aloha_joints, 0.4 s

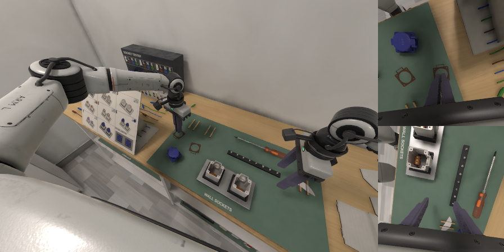R joints 88 55 -96 113 -94 83 -22, 415 -236 99, 0 1 -100, 99 -15 0, 72. L joints 90 34 -107 78 -86 74 -160, 537 209 53, -1 0 -100, 41 91 0, 5. Torso joints 378. Base. Camera 146 24 546, 64 21 -74, 31 -95 0
[1.571, 0.586, -1.866, 1.369, -1.505, 1.284, -2.793, 0.04, 1.533, 0.959, -1.671, 1.979, -1.635, 1.452, -0.392, 0.56, 0.378, 0.000, 0.000, 0.000]

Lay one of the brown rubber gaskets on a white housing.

[1.570, 0.583, -1.869, 1.372, -1.513, 1.279, -2.792, 0.00, 1.534, 1.047, -1.687, 1.714, -1.609, 1.430, -0.787, 0.56, 0.378, 0.000, 0.000, 0.000]
